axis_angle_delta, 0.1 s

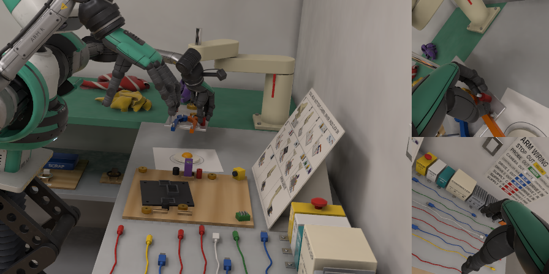R 396 -472 388, 0 0 -100, 100 0 0, 96, tips 15 -12 123, 21 106 124, 4 106 125, -13 107 122, -28 104 102. L 466 426 110, 0 1 -100, -36 -93 -1, 20, tips 15 -29 124, 24 -64 125, 6 -64 125, -10 -41 58, -22 -40 53. Base. Camera 566 -1638 713, -4 95 -31, 99 7 8

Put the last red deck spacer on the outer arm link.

right position: 0.0 0.0 0.0
left position: 0.0 0.0 0.2; gripper: 2.1; thumb: 0.0 0.1 0.0; index: -0.1 -0.2 0.0; middle: 0.1 -0.2 0.0; ring: 0.0 0.0 0.6; little: 0.0 0.0 0.4
base: 0.0 0.0 0.0
